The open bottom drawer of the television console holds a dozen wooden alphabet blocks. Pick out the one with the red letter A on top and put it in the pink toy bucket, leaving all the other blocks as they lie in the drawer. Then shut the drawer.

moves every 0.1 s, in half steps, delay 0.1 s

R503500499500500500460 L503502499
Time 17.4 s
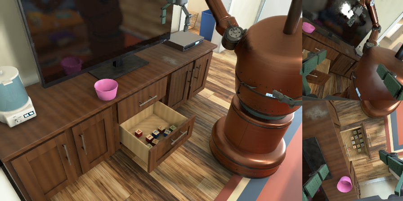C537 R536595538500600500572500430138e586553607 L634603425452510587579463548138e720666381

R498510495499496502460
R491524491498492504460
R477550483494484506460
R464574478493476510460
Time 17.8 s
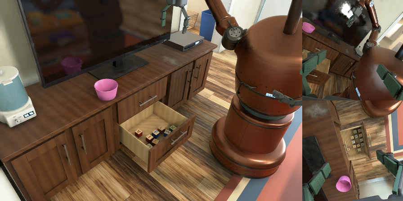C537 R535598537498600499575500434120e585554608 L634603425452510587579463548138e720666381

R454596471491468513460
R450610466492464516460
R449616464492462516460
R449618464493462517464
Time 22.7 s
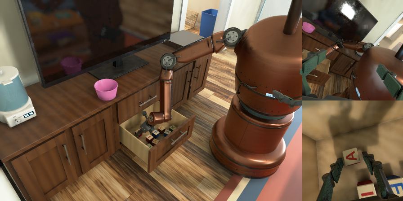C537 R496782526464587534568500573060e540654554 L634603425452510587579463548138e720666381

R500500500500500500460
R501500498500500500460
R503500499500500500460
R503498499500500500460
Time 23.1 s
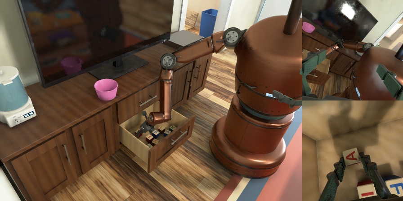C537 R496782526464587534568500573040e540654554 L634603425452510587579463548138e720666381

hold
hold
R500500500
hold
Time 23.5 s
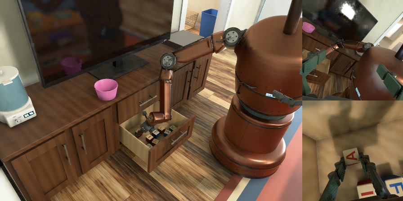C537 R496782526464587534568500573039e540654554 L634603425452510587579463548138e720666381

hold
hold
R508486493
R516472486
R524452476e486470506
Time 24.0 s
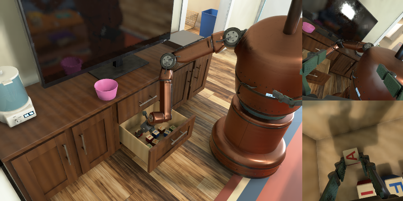C537 R497780525464587534568500573039e540652555 L634603425452510587579463548138e720666381

R531438471502498501500
R539420462499492502500
R542404455497484501500
R538390454495476502500
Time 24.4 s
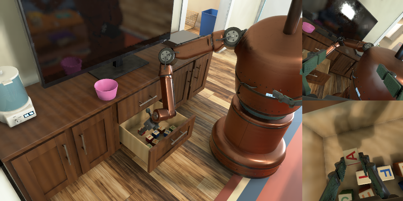C537 R503767519461587531565502576039e536644558 L634603425452510587579463548138e720666381

R532382453495472502500
R520376458495470504500
R509374462496470503500e487416534
R497372467496472503500e488410535
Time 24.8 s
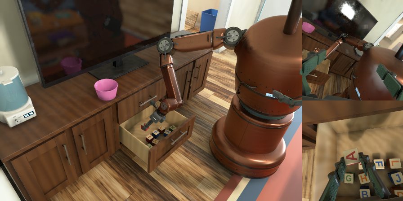C537 R507746511455587521550506586039e533630565 L634603425452510587579463548138e720666381

R489370469497474501500
R485372474499476502500
R476370476499476502500
R472372480500478500500
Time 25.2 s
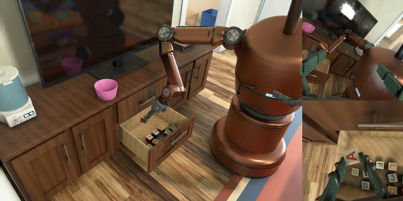C537 R505723507451587512536507593039e533614571 L634603425452510587579463548138e720666381

R466372482500478500500
R466374484501480498500
R463372485501482498500
R461374488501482498500
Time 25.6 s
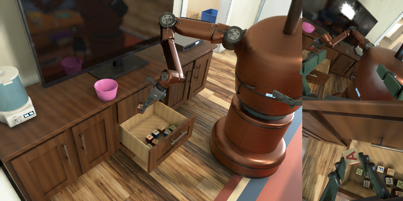C537 R498700504451587505523507597039e535599577 L634603425452510587579463548138e720666381

R458374489502484496500
R457376491502484496500
R454376489503486495500
R452378492503486495500
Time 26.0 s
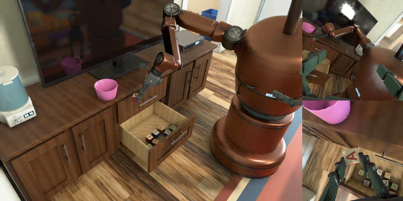C537 R491678502453588501514506599039e540588582 L634603425452510587579463548138e720666381

R446378494504486493500
R438384497504488493500
R427394497505488491500
R408416503505490491500e491492479
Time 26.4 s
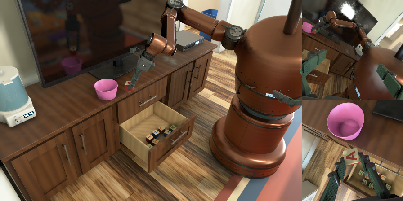C537 R482659502457590500507504600039e541584584 L634603425452510587579463548138e720666381

R393440509506492494500
R386466514505496496500
R393486518
R413498515502498501500
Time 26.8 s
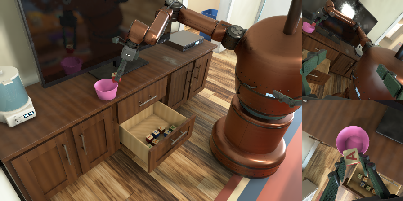C537 R463649503462593500502501600039e538584578 L634603425452510587579463548138e720666381

R439500513
R468500505
hold
hold
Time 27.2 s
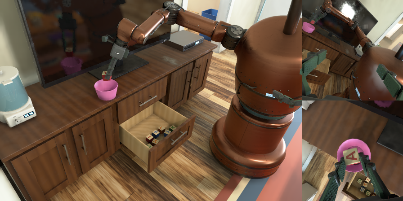C537 R452649505462592500501500600039e536586573 L634603425452510587579463548138e720666381

hold
hold
hold
R503502499
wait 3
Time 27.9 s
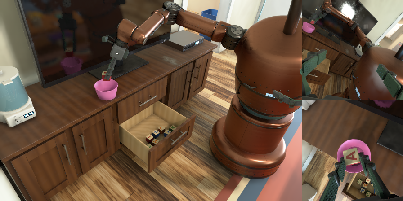C537 R452649505461592500501500600039e536586573 L634603425452510587579463548138e720666381

R501512498
R496526500
R489550499
R484568500
R484580500500500500500
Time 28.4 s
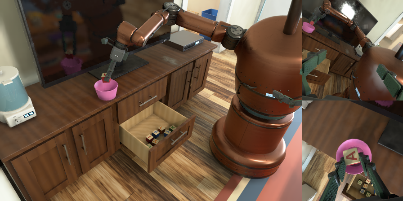C537 R451654505462592501502500600039e535589572 L634603425452510587579463548138e720666381

R486584501
R491574500
R496560500
R498542499
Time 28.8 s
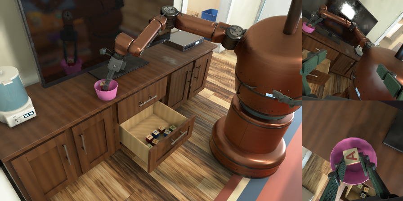C537 R448669505462592501502500600039e533593570 L634603425452510587579463548138e720666381

R501532498e497506494
R503520499e497506496
R503508499500500500511e497504496
Re500502500
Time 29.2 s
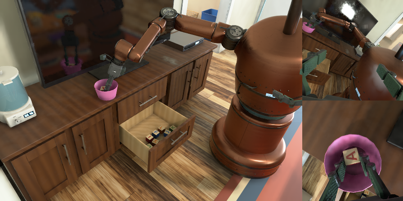C537 R448674505462592501502500600039e533594570 L634603425452510587579463548138e720666381

hold
hold
hold
hold
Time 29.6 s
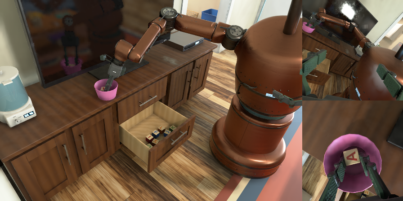C537 R448674505462592501501500600048e533594570 L634603425452510587579463548138e720666381

hold
hold
R504484500
R507466499
R512438499
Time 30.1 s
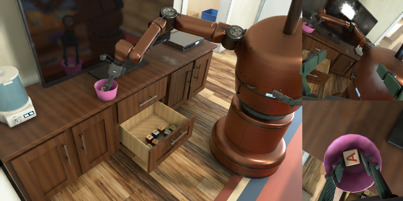C537 R448673505462592501502500600050e533593570 L634603425452510587579463548138e720666381

R517422498500500500460
R528406490501500503460
R543402480499502506460
R571428461496502512460
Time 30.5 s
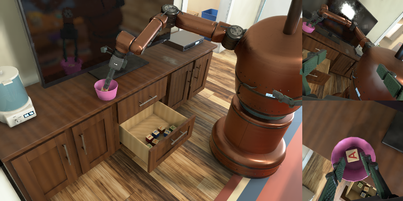C537 R451659505461592500502500600041e535588573 L634603425452510587579463548138e720666381

R593464445492502514464
R609510436493500512500
R614538436493498510500
R612560439494498506500
